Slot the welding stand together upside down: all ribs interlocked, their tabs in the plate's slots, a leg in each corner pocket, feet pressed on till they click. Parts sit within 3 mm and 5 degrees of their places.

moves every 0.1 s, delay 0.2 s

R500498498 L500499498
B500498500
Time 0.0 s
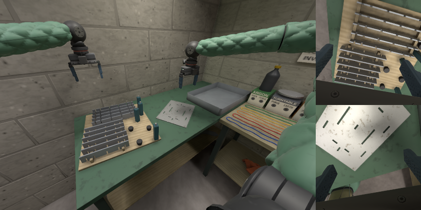C532 R550565422500600500588500547110e645492338 L406545398500600500588500547110e350509285 E473531

B500491500
L500498499 B499482500
B499473501
B499465501
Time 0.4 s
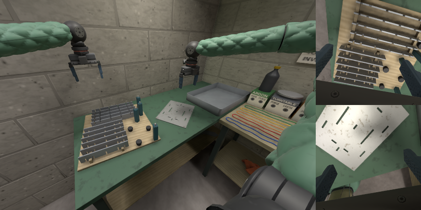C531 R551564422500600500588500547110e646493338 L407546398500600500588500547110e351509285 E473531

B499459501
B498452500
B498450500
B498447501
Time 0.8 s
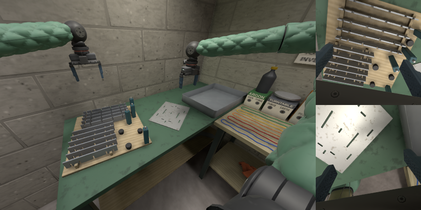C532 R551565422500600500588500547110e644493337 L407545398500600500588500547110e349509285 E473531

B499446501
B499447501
B498451500
B498455500
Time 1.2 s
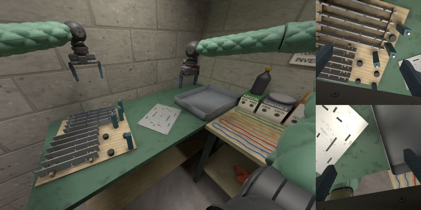C532 R550565422500600500588500547110e645493338 L406545398500600500588500547110e350509285 E473531

B499462500
B499468500
B499478500
B500486500
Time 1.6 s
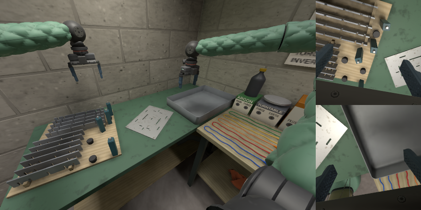C532 R550565422500600500588500547110e643492337 L406545398500600500588500547110e348509284 E473531

hold
hold
hold
hold
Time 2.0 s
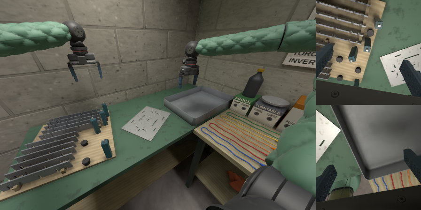C532 R550565422500600500588500547110e644492338 L405545398500600500588500547110e349509284 E473531

hold
hold
hold
hold
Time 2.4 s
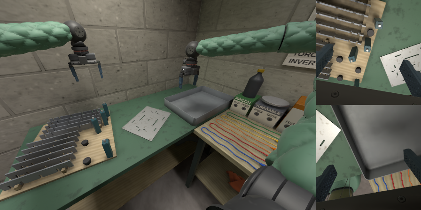C532 R551565422500600500588500547110e645493338 L406545398500600500588500547110e350509285 E473531

hold
R500495498e494496506 L500495498e504500507
R500489499e494489506 L500489498e505494507
R500480499e494482506 L500480499e505486507
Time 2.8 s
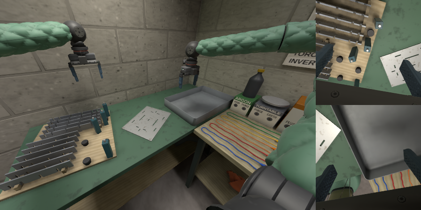C532 R550565422500600500588500547110e645493338 L406545398500600500588500547110e350509285 E473531

R500473498e493477506 L500474498e505482507
R500471498e493475505 L500472498e505481507
R500475498e493476506 L500475498e505482507
R500477498e493477507 L499477499e505483507
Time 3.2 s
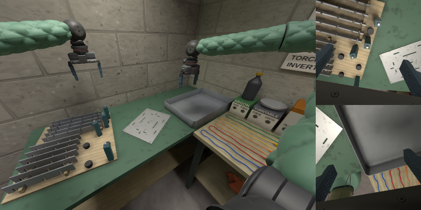C532 R551563422500600500588500547110e645492338 L406544398500600500588500547110e351508285 E473531

R500479499e494478507 L499479499e504483507
R499477499e493477507 L500477498e504482507
R499477498e493477507 L500477498e504482507
R500478498e494478506 L500478498e504483507
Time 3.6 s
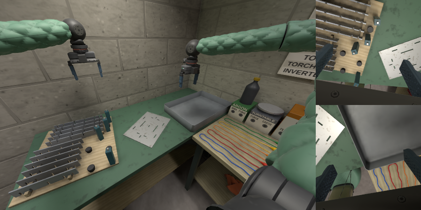C532 R551563422500600500588500547110e645492338 L406544398500600500588500547110e351508285 E473531

R500482498e494479507 L499483498e503485507
R500489498e494485508 L499490498e503491507
hold
hold
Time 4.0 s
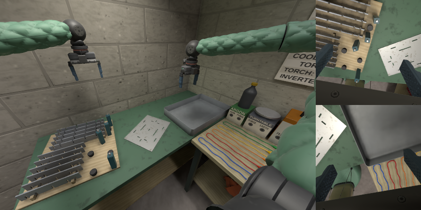C532 R550564422500600500588500547110e645494338 L406545398500600500588500547110e350510285 E473531

hold
hold
E501500
E514507
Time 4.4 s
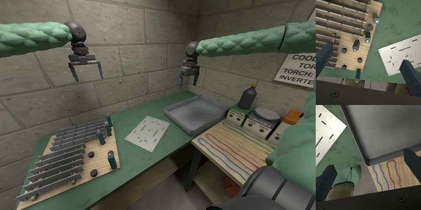C532 R551565422500600500588500547110e646493338 L406546398500600500588500547110e350509285 E473531

E541520
E571535
E590544
E587542
